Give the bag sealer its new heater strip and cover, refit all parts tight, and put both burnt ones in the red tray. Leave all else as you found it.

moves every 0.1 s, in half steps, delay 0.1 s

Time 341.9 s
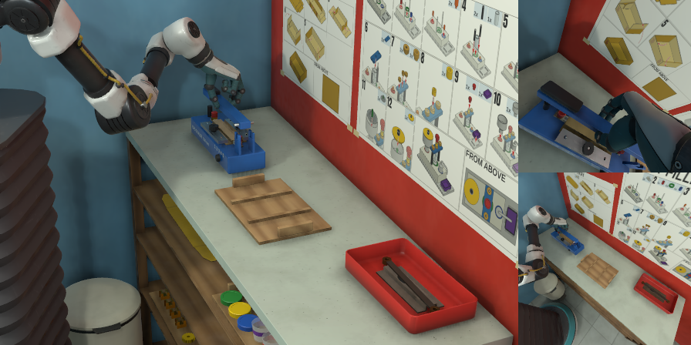C525 R473685756501600501593498538022t515528624i523566626m506566625r490543556l478542551e421658673

R496508495
R499506496
R497508499
R497510499
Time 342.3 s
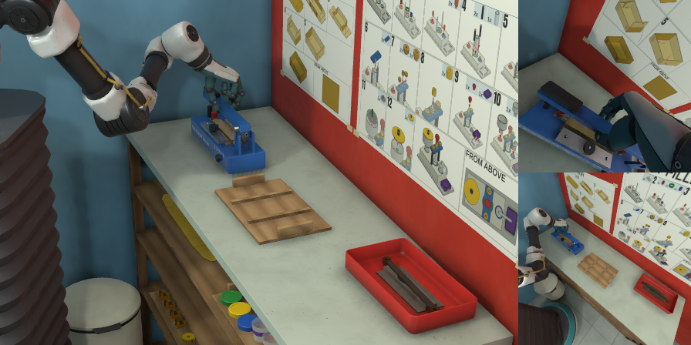C525 R473687756503600503593497538022t515528624i523566626m506566625r490543556l478542551e421659672

R497512497
R499512496
R497512497
R497510499
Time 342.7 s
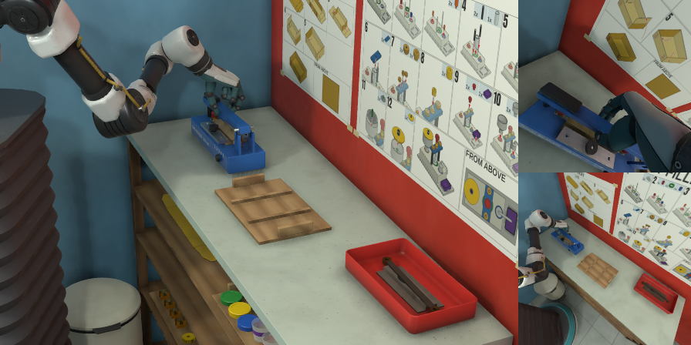C525 R473690756503600502593497538022t515528624i523566626m506566625r490543556l478542551e420660671

R497508499
hold
hold
R497498499
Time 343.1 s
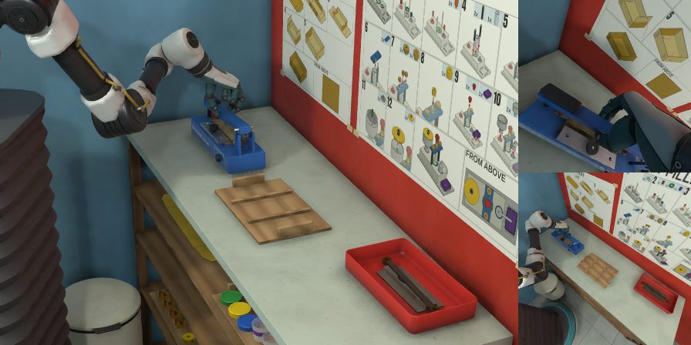C525 R473690756503600503593496538022t515528624i523566626m506565625r490543556l478542551e420660671

R497488499
R497480499
R497472499
R496468499
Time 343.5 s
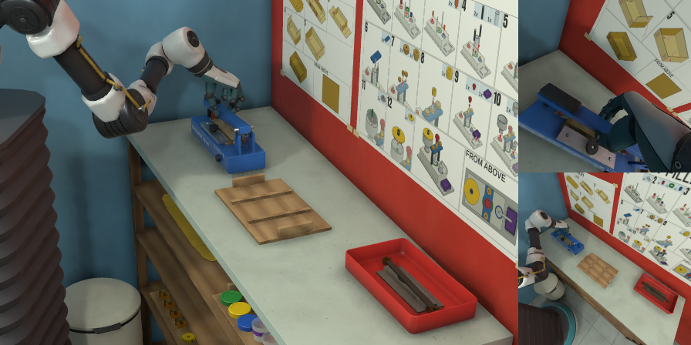C525 R473689756503600502593497538022t515528624i523566626m506565625r490543556l478542551e420660672

R497468497t502527490i498485495
R497476497
R499484498
hold
